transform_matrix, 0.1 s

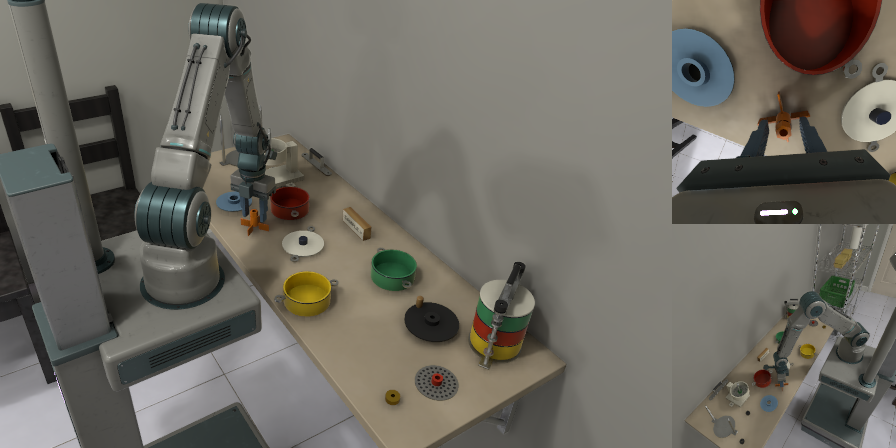R 371 307 46, 0 -1 -100, 54 -84 1, 44. Base. Camera -207 -902 957, 47 67 -58, 83 -55 4
matrix: 0.844 0.536 -0.004 0.371 0.536 -0.844 -0.009 0.307 -0.008 0.005 -1.000 0.046; gripper: 0.044
base: 0.000 0.000 0.000

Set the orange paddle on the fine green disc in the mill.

matrix: 0.844 0.536 -0.003 0.371 0.536 -0.844 -0.007 0.308 -0.006 0.005 -1.000 0.039
